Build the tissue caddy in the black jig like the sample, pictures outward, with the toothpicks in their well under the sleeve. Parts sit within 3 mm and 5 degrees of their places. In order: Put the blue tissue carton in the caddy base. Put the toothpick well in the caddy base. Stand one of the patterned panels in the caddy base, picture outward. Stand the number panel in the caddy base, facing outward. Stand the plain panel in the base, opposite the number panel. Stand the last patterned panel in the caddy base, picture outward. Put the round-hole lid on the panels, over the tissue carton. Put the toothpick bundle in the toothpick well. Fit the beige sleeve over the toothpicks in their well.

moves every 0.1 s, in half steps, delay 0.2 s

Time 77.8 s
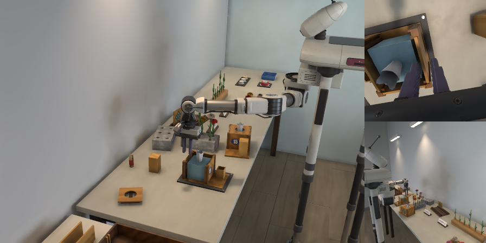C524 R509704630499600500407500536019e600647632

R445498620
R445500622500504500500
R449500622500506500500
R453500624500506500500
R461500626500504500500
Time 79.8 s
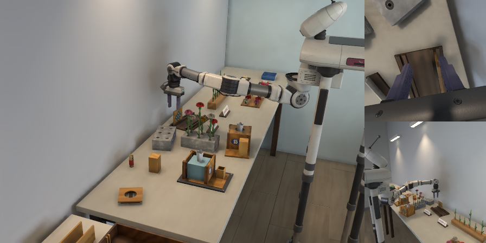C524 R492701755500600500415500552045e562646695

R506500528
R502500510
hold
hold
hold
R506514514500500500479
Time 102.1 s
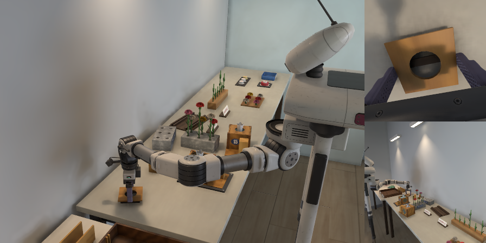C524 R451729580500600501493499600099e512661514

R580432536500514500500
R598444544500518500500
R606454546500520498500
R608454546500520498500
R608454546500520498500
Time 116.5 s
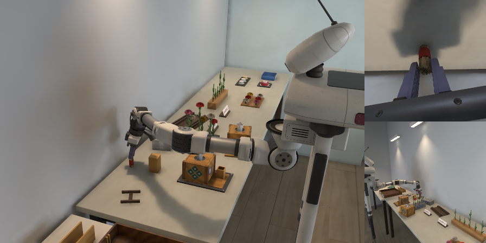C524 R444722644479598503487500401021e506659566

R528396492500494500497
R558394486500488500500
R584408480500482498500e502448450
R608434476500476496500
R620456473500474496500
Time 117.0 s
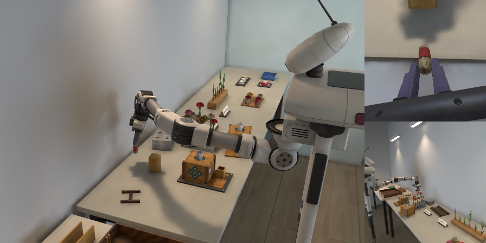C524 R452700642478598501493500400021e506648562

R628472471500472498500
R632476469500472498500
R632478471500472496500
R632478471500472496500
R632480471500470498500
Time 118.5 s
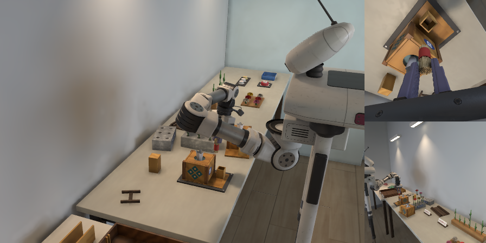C524 R545690620482597487559501419021e511627548

R510558498500498498497
R502530500
hold
hold
hold
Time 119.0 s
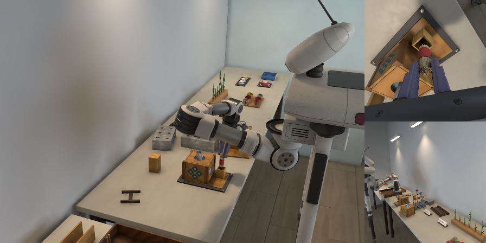C524 R550706619483598486562500421021e509633554

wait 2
R498510500
R496518500498500500500
R496522500
R498520500
R500524500
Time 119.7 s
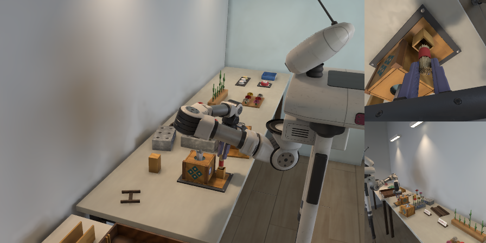C524 R549708619483597486562499421021e509634554

R502530500
R500538500
R500542500
R500538500
R500528500
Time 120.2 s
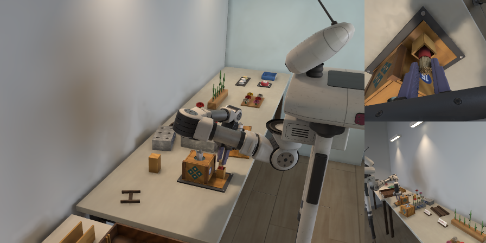C524 R549716619483597485562499421021e508637556

R500514500
hold
hold
R500502500500500500514
hold
hold
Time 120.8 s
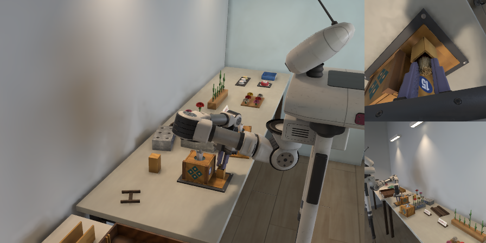C524 R549720619483597486562499421021e507640557

hold
hold
hold
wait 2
R500480500
R500456500
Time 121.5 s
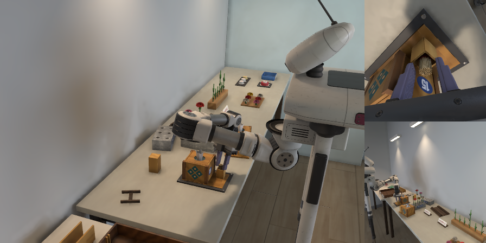C524 R549721619483597486562499421035e507640557

R496424500500502498500
R488406502500504498540
R468396506500510496540
R448398510498518494540
R422418516498528492540
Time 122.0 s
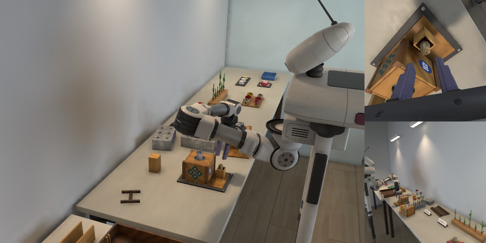C524 R548705619483598486560499420035e509633553

R400446520500536490531
R384476521500540488500
R380498521500542488500
R380514523502544490500
R380520523502544490500
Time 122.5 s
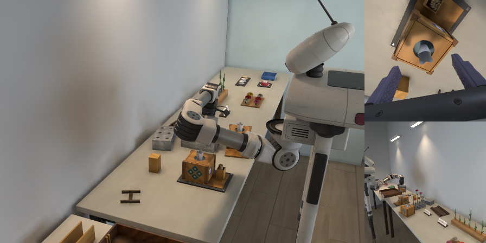C524 R525690624489599490536495407085e509633543

R380522523504544490500
R380522525504544492500
R380522525504544492500
R384524523504542492500
R398536522504538494500
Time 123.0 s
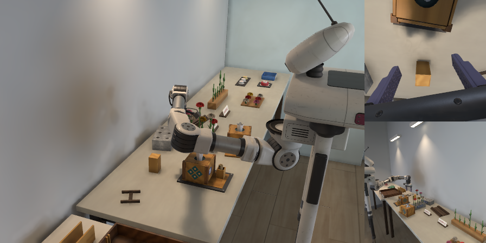C524 R496694630496600496498496400085e507644542

R418546518504530496500
R450546512504518500500
R476540506502508500500
R494524502
hold
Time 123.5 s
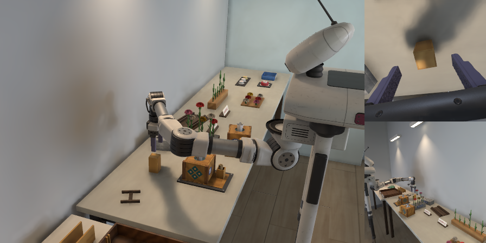C524 R476703634500600500473500404085e505652549

hold
hold
R494516504500502500480
R488530508
R486542508500502500500
R490542504
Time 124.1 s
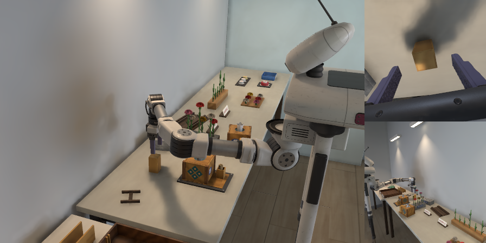C524 R475706634500600500472500404085e505654549

R496542502
R498542502
R500540500
R500532500e498524500
R500518500
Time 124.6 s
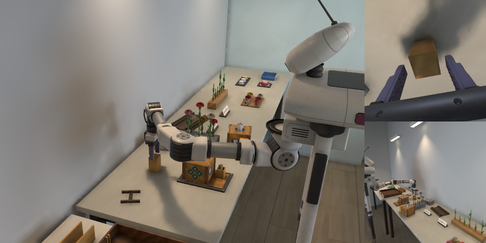C524 R473717636500600500471500404065e504659551

R500506500
hold
hold
R500500500500500500460
R500500500500500500460
R500500500500500500460
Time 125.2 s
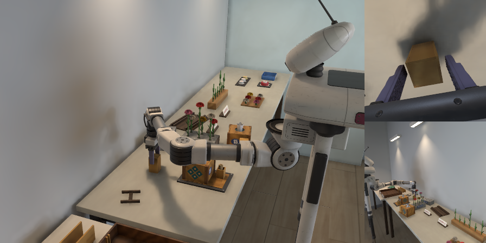C524 R473721636500600500471500404065e504662551

R500500500500500500460
R500500500500500500460
R500500500500500500490
R500500500500500500490
R500500500500500500490
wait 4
R500476500
R502450500
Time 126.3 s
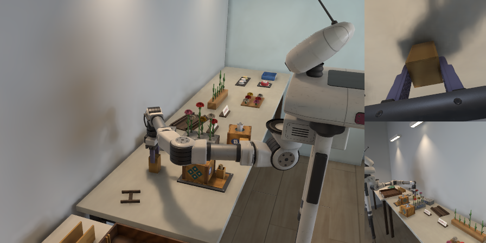C524 R473721636500600500471500404044e504662551

R512414498
R528396494500502500500
R552390488
R576400484500502500500
R600420478500502500500
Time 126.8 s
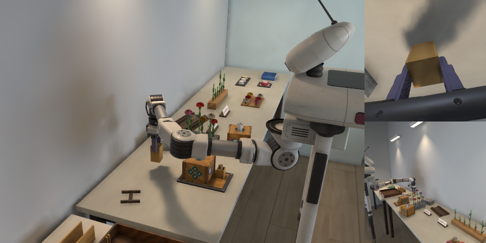C524 R476704635500600500470500404044e504655550

R614438477500504498500
R622454475500504498500
R626460475498504498500
R628462473498504498500
R630464473500504498500
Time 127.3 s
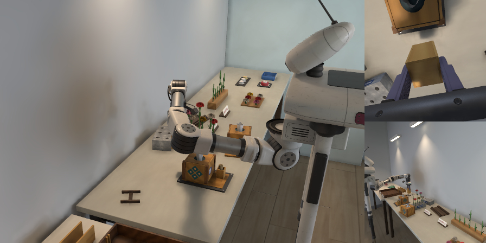C524 R503686629499600501468500405044e507644541

R630470473500504498500
R630480475500504498500
R624510477
R612544478500504496500
R582578482
